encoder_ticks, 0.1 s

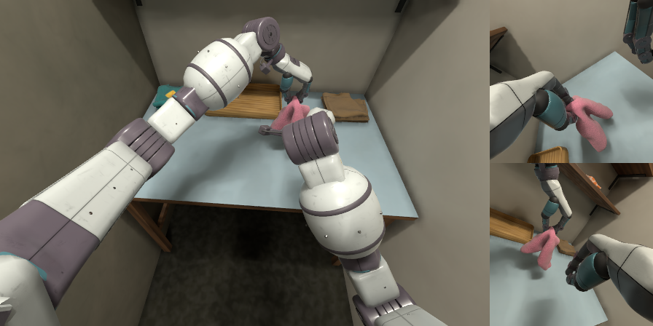R joints 28 14 -27 132 -24 -106 42, 591 -153 1066, 27 -14 -95, 85 -43 31, 0, tips 21 52 152, 30 66 154, 6 64 154. L joints 71 10 -47 69 70 -75 -42, 800 -114 1062, 10 -4 -99, -14 99 -6, 0, tips 21 -48 152, 29 -69 155, 5 -66 153. Torso joints 554. Base. Camera 123 6 1529, 63 5 -78, 8 -100 0
2372,2206,1742,3550,1777,838,2525,0,21,52,152,30,66,154,6,64,154,2854,2162,1514,2838,2845,1190,1571,0,21,-48,152,29,-69,155,5,-66,153,554,0,0,2048

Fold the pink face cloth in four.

2372,2206,1742,3550,1777,838,2525,0,22,54,152,29,64,154,6,63,154,2854,2162,1514,2838,2845,1190,1571,0,24,-63,147,29,-56,150,6,-64,152,554,0,0,2048
